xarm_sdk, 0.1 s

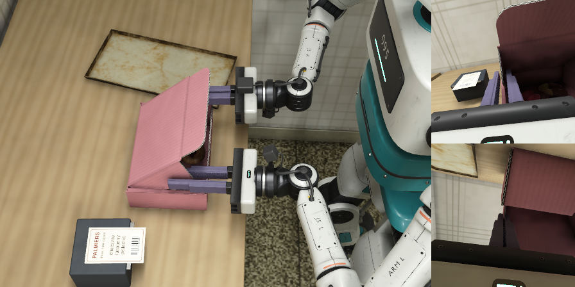R 508 -132 118, 100 -5 -6, 5 100 -2, 2. L 521 84 116, 99 -9 -7, -9 -100 -2, 16. Base. Camera 443 661 1094, -1 -56 -83, -100 1 0
right.set_servo_cartesian([508.2, -132.1, 117.9, -165.1, 86.2, -167.7])
right.set_gripper_position(14)
left.set_servo_cartesian([520.7, 83.9, 116.3, -161.0, -85.8, -24.0])
left.set_gripper_position(107)
base.move(0.0, 0.0, 0.0)

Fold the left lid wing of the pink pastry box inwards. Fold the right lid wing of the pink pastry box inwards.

right.set_servo_cartesian([508.1, -132.1, 116.9, -167.2, 85.8, -169.8])
right.set_gripper_position(0)
left.set_servo_cartesian([520.0, 84.5, 116.5, -161.4, -85.9, -23.6])
base.move(-0.1, 0.0, 0.0)
